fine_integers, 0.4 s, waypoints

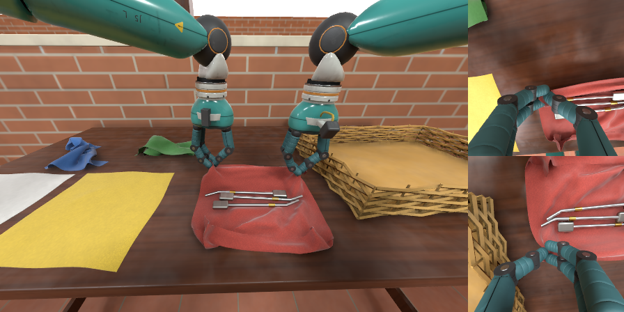R 503 -151 63, 1 3 -100, 4 100 3, 0, tips 0 -5 143, 12 6 145, -12 6 145. L 528 50 66, 2 4 -100, -21 -98 -4, 0, tips 0 5 143, 12 -3 144, -12 -8 146. Base. Head 0 29. Camera 199 0 259, 88 0 -48, 0 -100 0
50251,-15132,6343,610,31304,402,0,0,-536,14337,1152,627,14505,-1152,573,14539,52796,5017,6637,-30809,3344,-263,0,0,473,14341,1152,-296,14420,-1152,-786,14575,0,0,0,6,5002

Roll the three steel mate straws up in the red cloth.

49960,-15118,6673,595,30970,338,24,0,280,13926,1152,81,14257,-1152,-73,14290,52143,5036,7046,-30933,3023,-721,0,0,-180,13965,1152,183,14207,-1152,47,14227,4,-4,-1,11,5002
